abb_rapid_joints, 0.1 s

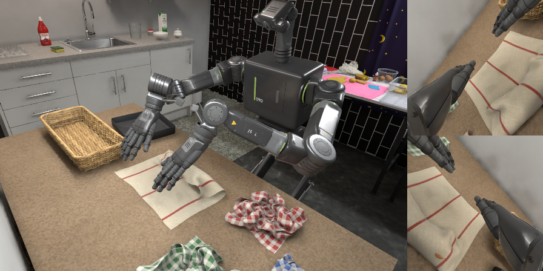R joints 79 25 -52 86 51 -93 33, 607 -120 96, -14 -3 -99, 97 21 -14, 30, tips 56 104 75, 27 144 97, 4 153 102, -17 144 98, -40 123 85. L joints 83 23 -58 84 55 -89 34, 609 92 96, -14 4 -99, -95 26 15, 28, tips 56 -104 74, 26 -141 100, 4 -153 102, -18 -145 98, -40 -123 85. Torso joints 194. Base. Camera 1006 583 603, -59 -64 -50, -75 66 4
T_ROB_R: MoveAbsJ [78.9,25.0,-52.0,86.1,50.8,-92.8,33.1], vmax, fine, tool0;
T_ROB_R: g_MoveTo 29.8;
T_ROB_R: Set_thumb [56.2,103.6,74.7];
T_ROB_R: Set_index [27.0,143.7,97.1];
T_ROB_R: Set_middle [4.4,153.0,101.6];
T_ROB_R: Set_ring [-17.4,144.5,97.8];
T_ROB_R: Set_little [-39.6,122.9,85.1];
T_ROB_L: MoveAbsJ [83.1,23.4,-58.5,83.5,55.0,-89.3,33.8], vmax, fine, tool0;
T_ROB_L: g_MoveTo 28.4;
T_ROB_L: Set_thumb [56.1,-103.8,74.3];
T_ROB_L: Set_index [26.5,-141.2,99.9];
T_ROB_L: Set_middle [4.4,-153.2,101.7];
T_ROB_L: Set_ring [-17.9,-144.7,97.8];
T_ROB_L: Set_little [-39.7,-122.8,85.4];
Set_torso [194.4];
Set_base [0.0,0.0,0.0];

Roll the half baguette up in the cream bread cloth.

T_ROB_R: MoveAbsJ [74.2,28.9,-51.5,98.1,48.0,-91.5,38.1], vmax, fine, tool0;
T_ROB_R: g_MoveTo 29.4;
T_ROB_R: Set_thumb [54.8,104.6,74.0];
T_ROB_R: Set_index [27.1,143.7,97.2];
T_ROB_R: Set_middle [4.4,153.1,101.6];
T_ROB_R: Set_ring [-17.3,144.6,97.6];
T_ROB_R: Set_little [-39.6,122.9,85.2];
T_ROB_L: MoveAbsJ [79.2,28.6,-58.9,96.5,51.7,-87.6,40.0], vmax, fine, tool0;
T_ROB_L: g_MoveTo 28.5;
T_ROB_L: Set_thumb [56.4,-103.1,74.6];
T_ROB_L: Set_index [26.7,-143.8,96.1];
T_ROB_L: Set_middle [4.5,-153.2,101.6];
T_ROB_L: Set_ring [-17.9,-144.8,97.6];
T_ROB_L: Set_little [-39.8,-123.0,84.6];
Set_base [0.0,0.2,0.0];
